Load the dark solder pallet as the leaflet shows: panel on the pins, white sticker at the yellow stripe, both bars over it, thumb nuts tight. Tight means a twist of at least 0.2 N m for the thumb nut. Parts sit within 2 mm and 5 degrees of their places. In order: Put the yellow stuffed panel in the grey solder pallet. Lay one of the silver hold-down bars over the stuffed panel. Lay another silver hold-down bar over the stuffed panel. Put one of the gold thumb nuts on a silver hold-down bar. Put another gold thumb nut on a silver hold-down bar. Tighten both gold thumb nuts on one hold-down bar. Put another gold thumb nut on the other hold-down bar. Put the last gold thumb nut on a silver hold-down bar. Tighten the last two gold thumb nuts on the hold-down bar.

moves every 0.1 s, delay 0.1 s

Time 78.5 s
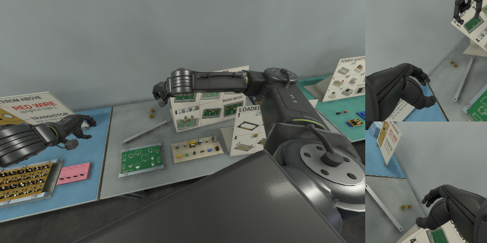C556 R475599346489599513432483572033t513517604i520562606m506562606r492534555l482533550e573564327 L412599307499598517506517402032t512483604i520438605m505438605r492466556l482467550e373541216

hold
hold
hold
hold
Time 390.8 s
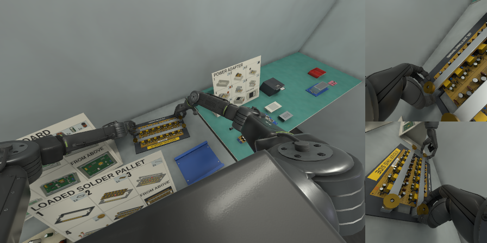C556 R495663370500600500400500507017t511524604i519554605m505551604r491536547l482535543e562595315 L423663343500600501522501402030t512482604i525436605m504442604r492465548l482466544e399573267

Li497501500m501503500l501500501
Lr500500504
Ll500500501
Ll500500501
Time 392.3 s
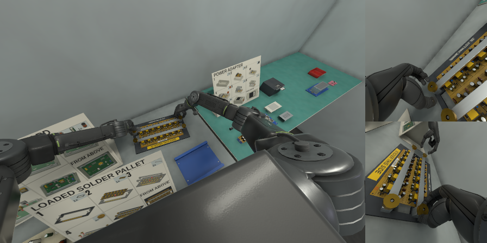C556 R495663370499600500400499507016t511524604i519554605m505551604r491536547l482535543e562595315 L424656340500600500530501405036t513485604i520436605m506436605r492466555l482467550e395569266

L510501470500478500500e500509496
L509504472500479500500e503510499
L507508478500485500500
Rt505529488 L505513486500491500500
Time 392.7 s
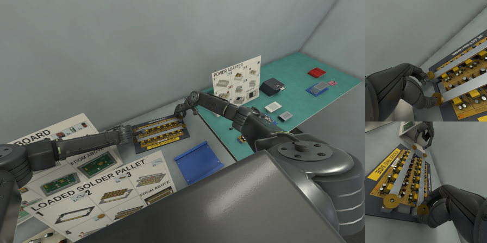C556 R495663370499600500400499507016t511524604i519554605m505551604r491536547l482535543e562595315 L428656330500600501553501415036t513485604i520436605m506436605r492466555l482467550e395572264

L502517493
L501518497500498500500
L500513498
hold
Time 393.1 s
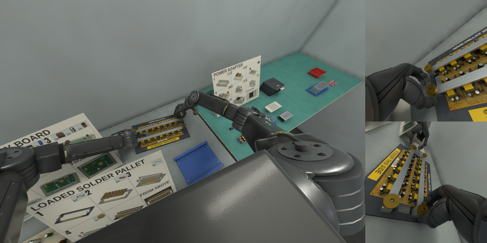C556 R495663370499600500400499507017t512524604i519554605m505551604r491536547l482535543e562595315 L429661327500600500560500420036t513485604i520436605m506436605r492466555l482467550e396575264

hold
hold
hold
L500500499t500497500i500503500m500502500
Lt500492500i500508500m500508500
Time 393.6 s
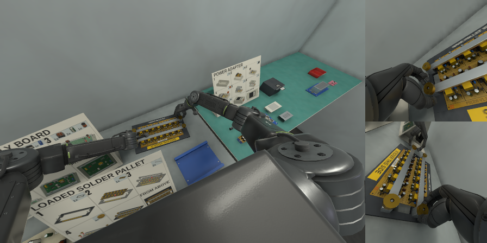C556 R495663370499600500400499506017t512524604i519554605m505551604r491536547l482535543e562595315 L429663327500600501560501420036t513485604i520436605m506436605r492466555l482467550e397577264

Lt500488500i500512500m500512500
Lt500489500i500511500m500511500
Lt500497499i499502499m499500499
Lt502482493i498508496m499506496r500500498l501500498
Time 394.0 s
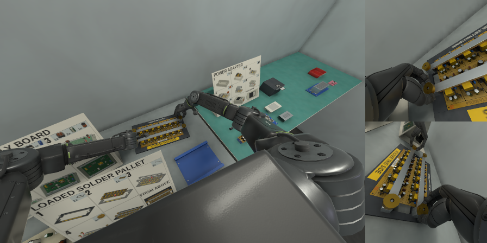C556 R495663370499600500400499506017t512524604i519554605m505551604r491536547l482535543e562595315 L429663327500600501560501420021t513478605i521444606m506445606r492466555l482467550e397577264

Lt504468484i497516493m499513492
L499499499t505464481i497520492m499517492r500500497
Lt504466482l500500498
Lt504465481i497522491m500517492r500500498
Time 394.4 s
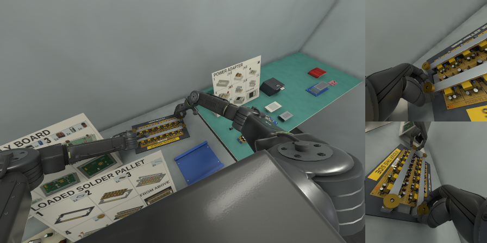C556 R495663370499600500400499506017t512524604i519554605m505551604r491536547l482535543e561595315 L429663327500600500560500420018t513475603i520444605m504446604r492466553l483467548e397577264

Lm501516493r500500498l500500498
Lt504465481r499500498l500500498
hold
Lr500500498l500499498
L500499500500501500500
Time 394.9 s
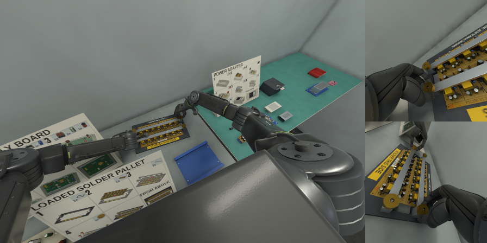C556 R495663370499600500400499507017t512524604i519554605m505551604r491536547l482535543e561595315 L429663327500600500560501420016t514475604i523446605m504447604r492466550l482466545e397577264

L500499499500508500500
L500499499500516500500t503464480r500499498l500499499
L500499499500522500500e491489496
L500499499500525500500
L500499499500526500500
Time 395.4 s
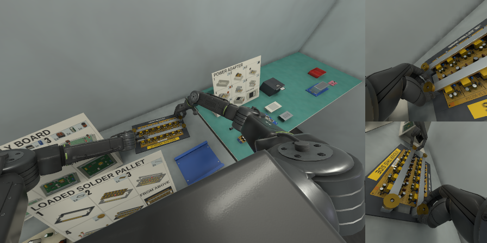C556 R495663370499600500400500507017t512524604i519554605m505551604r491536547l482535543e562595315 L429663327500600500553500415016t515475604i523446605m504447604r492465548l482465543e395576263

L500499499500525500500i494521491m500514493r499499499
L501499499500519500500
hold
Lt495465481i497524491
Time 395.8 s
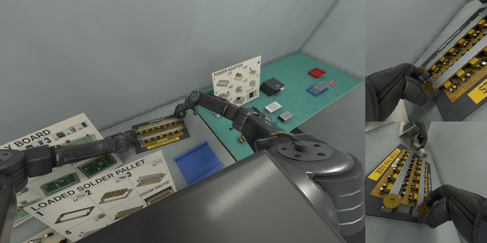C556 R495663370500600500400500507017t512524604i519554605m505551604r491536547l482535543e562595315 L429663327500600500527500404015t520474603i520444605m503449603r491464547l482465543e393572262

hold
hold
Lt493465481i498524490
Lt497473488i498519493m502510495
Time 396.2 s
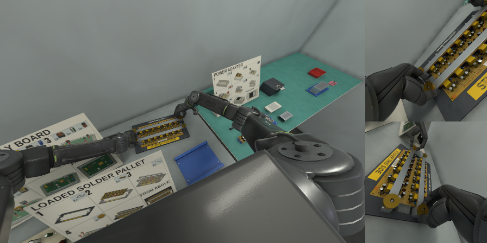C556 R495663370500600500400500507017t512524604i519554605m505551604r491536547l482535543e562595315 L429663327500600500523500403015t520474603i519444606m502450603r491464547l482465543e392572261

Lt497490497i498506498m501503498
Lt500501500i499499500m500499500
Lt499501500i499499500
L501499499t499501500i499498500m500499500
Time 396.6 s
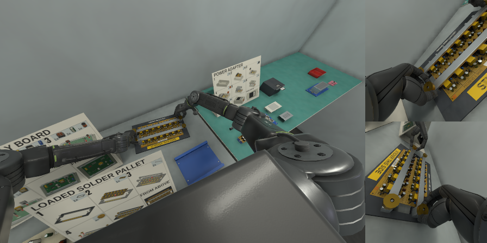C556 R495663370500600500400500507017t512524604i519554605m505551604r491536547l482535543e562595315 L429663327500600500523500403018t520476604i519443605m503448604r491464547l482465543e392572261

Lt500501500i499497500m500499500
Lt499505500i500495500m500495500r500501501l500500501
Lt495508500m501491500r501502503l500500502
Lt494506501i501498500m502492501r500501505l501502504
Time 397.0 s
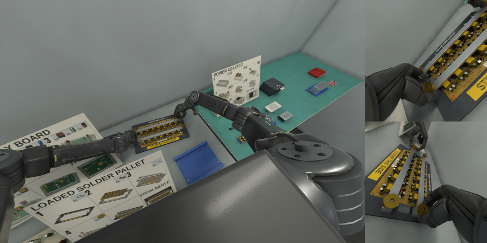C556 R495663370499600500400499506017t512524604i519554605m505551604r491536547l482535543e562595315 L429663327500600500523500403024t520478604i519439606m502445604r491465547l481465543e392572261

Ll500501503
Lt497500501m502499501r500500502l501502503
Lt498500500r500500502l501501502
Ll501501502
Lr500500502
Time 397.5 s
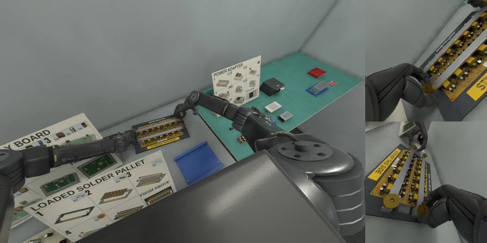C556 R495663370499600500400499506017t512524604i519554605m505551604r491536547l482535543e562595315 L429663327500600500523500403034t513484605i520437606m505437605r491466553l482467548e392572261

Lr500500502l500500501
Ll500500501
hold
L500499499500499500500r500500501
L501499500500493500500
L501499501500484500500
L502500501500475500500e512509509
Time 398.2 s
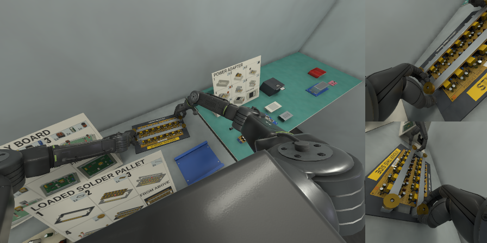C556 R495663370499600500400500506017t512524604i519554605m505551604r491536547l482535543e562595315 L429663327499600500525500403035t513484605i520437606m505437605r492466555l482468550e392572261

L501500500500468500500
L500499498500468500500
L498499497500471500500
L498499497501480500500
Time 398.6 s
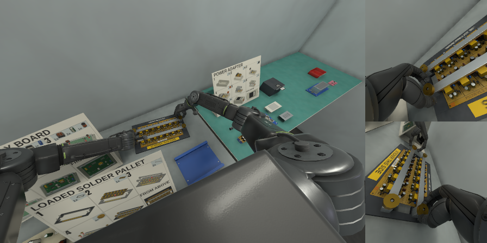C556 R495663370499600500400499506017t512524604i519554605m505551604r491536547l482535543e562595315 L429663327500600500551500414035t513484605i520437606m505437605r492466555l482468550e396575264

hold
hold
Lt500497500i500504500m500503500
Lt500491500i500509500m500509500
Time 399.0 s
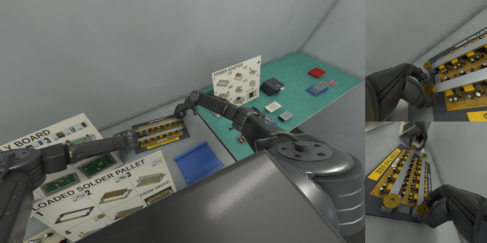C556 R495663370499600500400499506017t512524604i519554605m505551604r491536547l482535543e562595315 L428663327500600500565500424035t513484605i520437606m505437605r492466555l482468550e398578264

Lt500488500i500512500m500512500
Lt500490500i500506500m500506500
Lt500499499m500503499
Lt501483494i499511496m500507496r500500499l500499499
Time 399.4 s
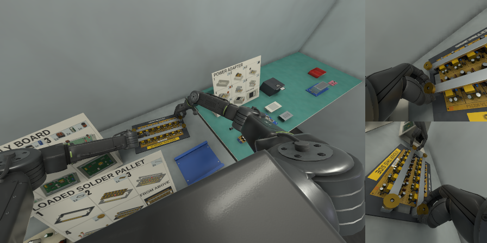C556 R495663370499600500400499506017t512524604i519554605m505551604r491536547l482535543e562595315 L428663327500600501566500424021t513479605i520444606m505446606r492466555l482468550e398578264

Lt503468486i497519493m499515493r500500497l500500498
Lt505459477i496524489m499519489l501500498
Lm499517491l501500498
L500499499500500500500t505460477i495525489m500516492r500500498l501499498
Li491521490m501517491r500500498
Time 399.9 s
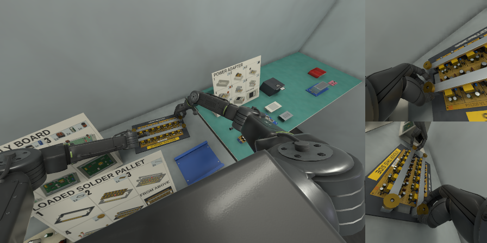C556 R495663370499600500400499506017t512524604i519554605m505551604r491536547l482535543e562595315 L429663327500600500565500424013t513475604i526448605m502450604r492466553l483467547e398578264

Li491522490r500500498l500500498
Lt505462479i493523490m499517491r500500498l500500498
Lt504464481i492521491m498515492r500500498
L500499500500501500500t503468484i492520492m499514493r500499498l500499498
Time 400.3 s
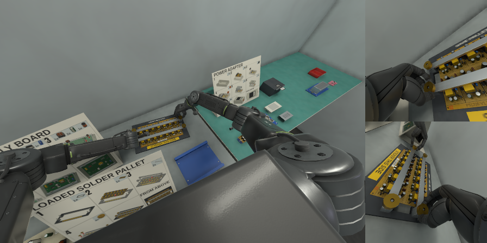C556 R495663370500600500400500507017t512524604i519554605m505551604r491536547l482535543e562595315 L428663327500600500566500425015t514475604i525447605m505449605r492466550l482467545e398578264

L499499499500506500500t505469485i496520492r500499498
R500499498 L500499499500513500500t504466483i500523491e496494499
L501499500500519500500t503465482i497524490r500499499l500499499
L501499500500522500500t502466483
